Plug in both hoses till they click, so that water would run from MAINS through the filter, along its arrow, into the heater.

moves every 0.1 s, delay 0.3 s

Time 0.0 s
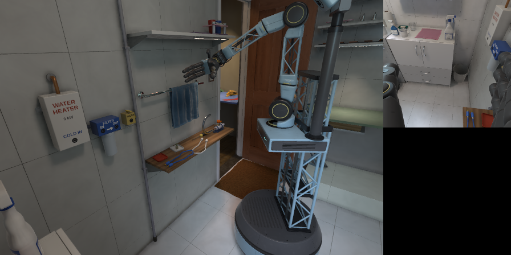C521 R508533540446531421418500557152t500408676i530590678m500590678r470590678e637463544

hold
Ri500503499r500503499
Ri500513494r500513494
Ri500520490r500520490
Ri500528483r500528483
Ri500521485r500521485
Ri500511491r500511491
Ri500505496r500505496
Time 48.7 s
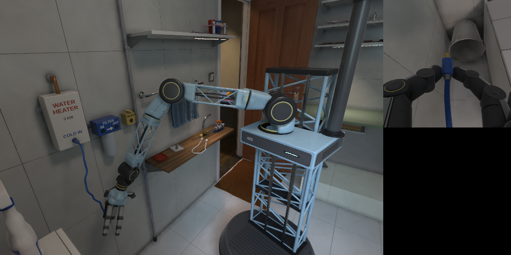C521 R379698448452584476551505414011t500482675i530619662m500516678r470618663e475545487

R510488503505496499500i500492505r500495503
R518480506509493499500i500493504r500495503
R525472509512490499500i500493504r500495503
R532465509515488498500
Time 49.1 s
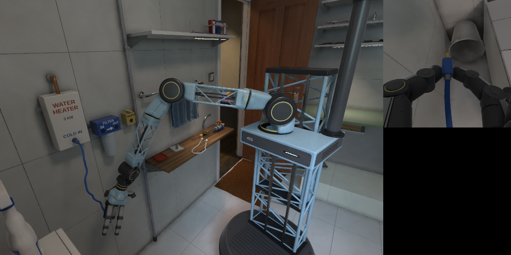C521 R380696448452585476553506415011t500482675i530608670m500516678r470608670e476541485

R536459511518486498500i500496502r500496502
R536456512519485498500
R533455512520484497500i500498501r500498501
R528454514520484497500i500498501r500497501
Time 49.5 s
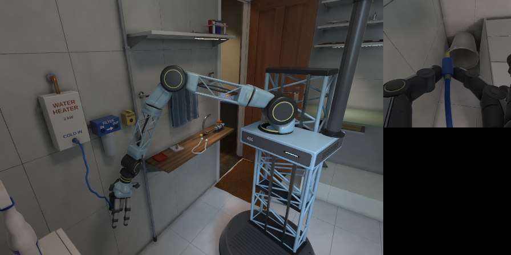C521 R392684453456589486565520427011t500482675i530600674m500516678r470603673e482520472

R524454514520485497500
R520454512520485497500
R517453513520484498500i500498500r500497501
R514453514520484498500
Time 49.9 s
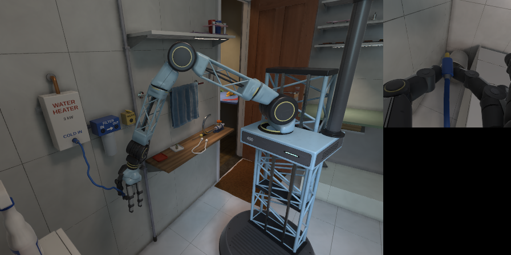C521 R404666458459591500579535450011t500482675i530598675m500516678r470600674e490504468

R512453512520485497500i500498501r500497501
R509452513520485497500
R507452514520484498500
R507452513520484498500
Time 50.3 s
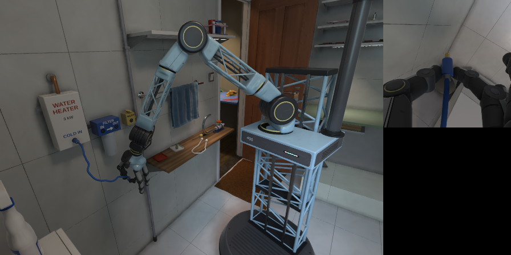C521 R411646464459590517588543481011t500482675i530596676m500516678r470596676e501488469

R505453513520485498500
R503454515520485498500
R502454515520484498500
R501455516520484498500
